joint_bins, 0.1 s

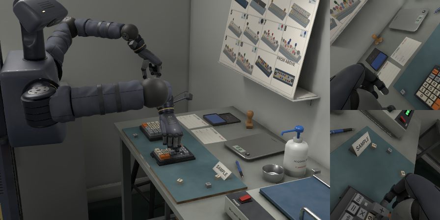R joints 96 7 -110 85 86 -102 159, 518 -54 58, -1 7 -100, 13 -99 -7, 6, tips 15 31 124, 16 60 125, 6 44 73, -10 40 65, -22 39 59. L joints 135 68 -125 115 89 -63 35, 502 297 222, -8 2 -100, -97 21 8, 11, tips 15 -28 125, 15 -65 126, 6 -44 74, -10 -40 66, -21 -39 59. Torso joints 578. Base. Camera 143 -1485 793, 21 91 -36, 97 -23 1

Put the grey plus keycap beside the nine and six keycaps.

128 128 128 128 128 128 128 12 128 127 129 128 128 128 128 128 128 128 128 128 128 128 128 128 128 128 128 128 128 128 29 128 128 128 128 128 128 128 128 128 128 128 128 128 128 128 128 128 128 128
